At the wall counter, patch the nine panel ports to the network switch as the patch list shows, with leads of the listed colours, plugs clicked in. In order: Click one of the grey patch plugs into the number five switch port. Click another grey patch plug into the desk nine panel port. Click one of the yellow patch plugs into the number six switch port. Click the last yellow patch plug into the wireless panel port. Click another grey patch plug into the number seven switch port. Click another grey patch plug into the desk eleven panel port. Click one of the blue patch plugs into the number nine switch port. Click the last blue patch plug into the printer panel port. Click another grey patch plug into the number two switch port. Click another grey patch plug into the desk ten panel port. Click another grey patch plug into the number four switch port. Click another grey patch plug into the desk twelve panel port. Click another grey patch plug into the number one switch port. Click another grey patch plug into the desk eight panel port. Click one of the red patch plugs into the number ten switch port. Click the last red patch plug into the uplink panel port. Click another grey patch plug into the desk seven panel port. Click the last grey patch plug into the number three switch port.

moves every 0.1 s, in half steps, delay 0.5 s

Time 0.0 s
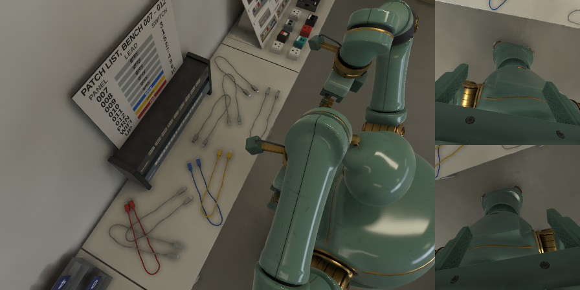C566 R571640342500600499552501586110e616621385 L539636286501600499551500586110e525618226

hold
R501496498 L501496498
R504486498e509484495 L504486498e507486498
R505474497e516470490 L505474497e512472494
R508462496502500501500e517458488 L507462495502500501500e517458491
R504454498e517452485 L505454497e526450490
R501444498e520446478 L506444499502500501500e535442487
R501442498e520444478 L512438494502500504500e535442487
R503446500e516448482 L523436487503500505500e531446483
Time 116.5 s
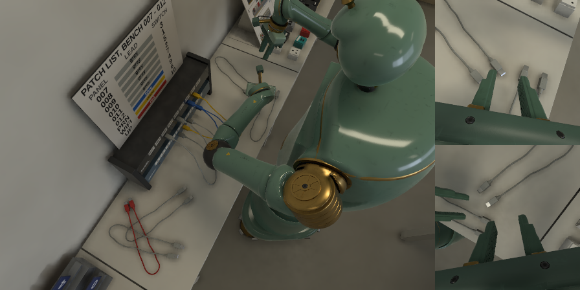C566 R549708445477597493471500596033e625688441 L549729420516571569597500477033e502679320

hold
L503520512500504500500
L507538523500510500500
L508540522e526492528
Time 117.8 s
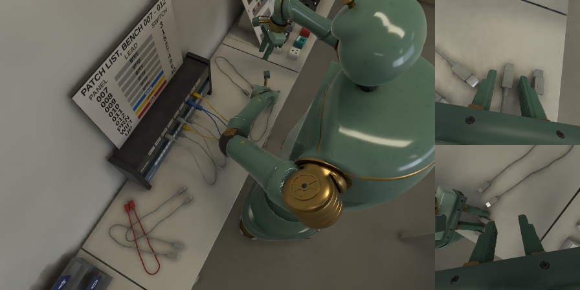C566 R549708445477597493471500596033e625688441 L558746426526571565593500462033e514680330

hold
L493470487500496500500
L482444468500488500500
L462440442500476500500
L448452421501468498500
L436458409503462500500
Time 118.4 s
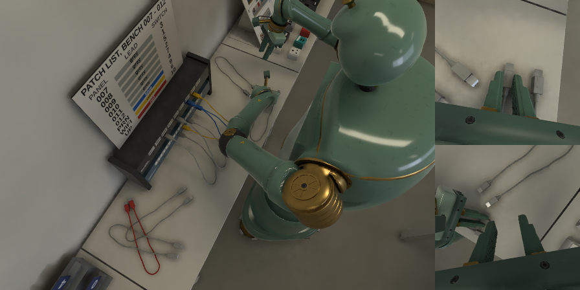C566 R549708445477597493471500596033e625688441 L559746426526571565593500462014e514680330

L432460408502460501500
L429462409500460500500e470520408
L426464409500460500500e474512411
L424464409500460500500e480508413
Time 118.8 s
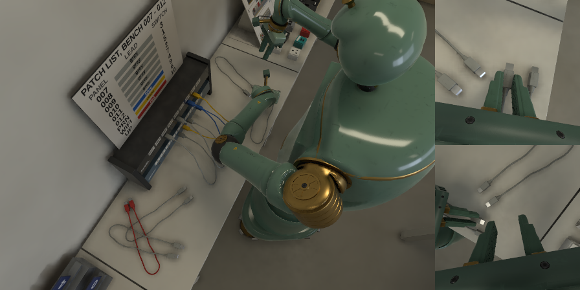C566 R549708445477597493471500596033e625688441 L555738420521571567595500470014e507681323

L421464410499460502500e484506414
L418464413499462502500e486500418
L414464415499462502500e487494419
L412464418500460500500e489488423
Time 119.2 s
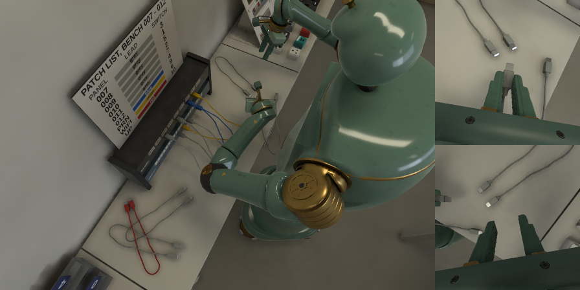C566 R549708445477597493471500596033e625688441 L541729401503571571600500496014e499687302

L411464420502460501500e490484426
L408464420500460503500e489478430
L405464423499462502500
L403464426500462500500
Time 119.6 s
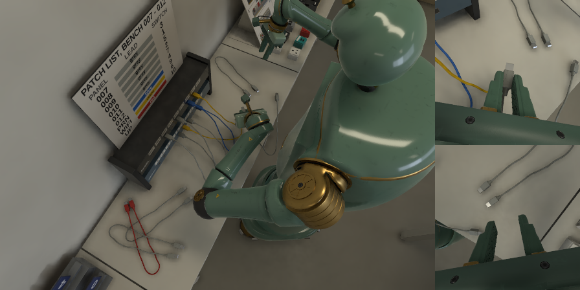C566 R549708445477597493471500596033e625688441 L525722383484571569597500523014e495688285

L402466428500462500500
L402466428499462502500e488458445
L402468431499464502500
L401482432499464502500
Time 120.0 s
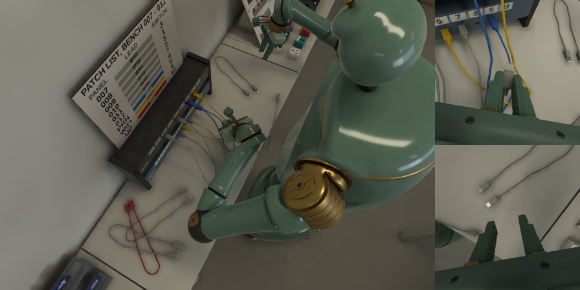C566 R549708445477597493471500596033e625688441 L507714366466571562587500549014e492685269

L404504437500466500500
L417542447500472500500
L436576462500478500500
L457592474499486502500e517518491
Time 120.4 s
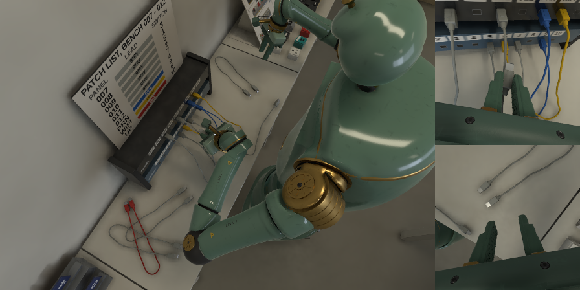C566 R549708445477597493471500596033e625688441 L487707351451571551572500570014e490677256

L473588486499492502500e513520500
L477574500
L478558508
L485534509
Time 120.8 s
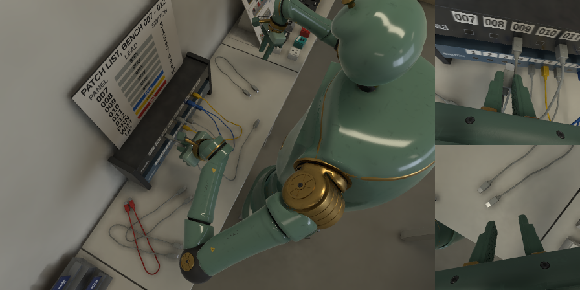C566 R549707445477597493471500596033e625688441 L468708339441571538553499585014e491672247

hold
hold
hold
hold
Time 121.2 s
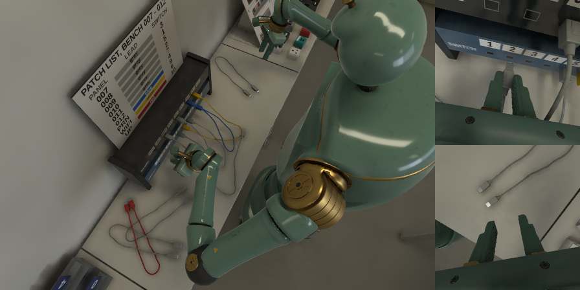C566 R549708445477597493471500596033e625688441 L460726336437571533547500588014e494676246

hold
L499500502
L496500505
L493500505
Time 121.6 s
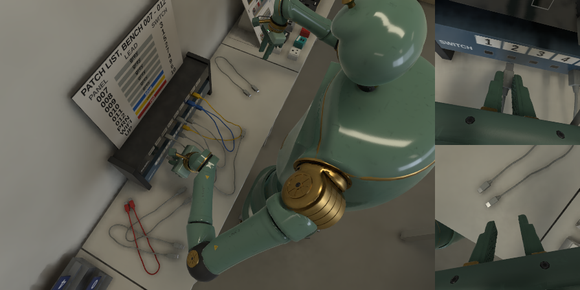C566 R549707445477597493471500596033e625688441 L458730337437571533547500588014e494678248

L491500505
L491500505
L491500505
L492498504
L492498504
L491498505
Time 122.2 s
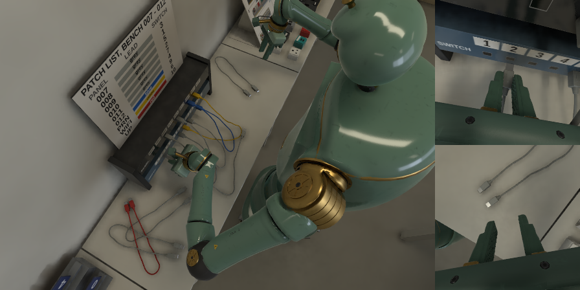C566 R549708445477597493471500596033e625688441 L457730338437571533547500588014e494678249

L489500507
L487500507
L485500509
L485500509
